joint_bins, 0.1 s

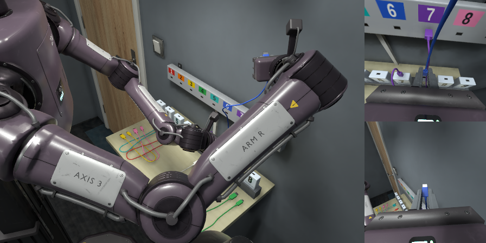R joints 65 30 -32 73 -70 15 42, 650 -46 500, 26 92 -29, 96 -24 10, 15. L joints 45 11 -87 73 37 -80 -112, 606 32 137, 73 33 -60, 41 -91 0, 11. Torso joints 945. Base. Camera 283 -579 796, 20 75 -63, 97 -25 0

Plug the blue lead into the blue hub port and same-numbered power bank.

128 128 128 128 128 128 128 1 128 127 126 125 129 129 129 0 128 128 128 128
